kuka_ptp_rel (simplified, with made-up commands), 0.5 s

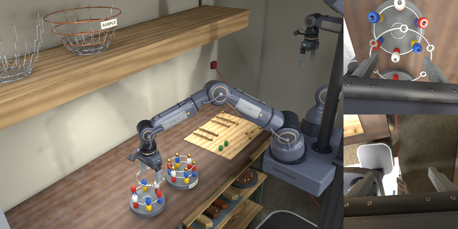R joints -17 -19 -22 102 -27 93 -6, 279 -375 378, 0 0 -100, 0 -100 0, 110. L joints 35 46 -38 54 18 69 27, 405 671 131, 0 0 -100, 100 -1 0, 91. Torso joints 564. Base. Camera -429 1287 993, 65 -59 -48, -69 -73 -4

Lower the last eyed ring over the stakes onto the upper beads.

L: PTP_REL {A1 6.62, A2 4.29, A3 1.47, A4 -10.94, A5 1.55, A6 5.38, A7 -1.68}
L: GRIP(92.7)
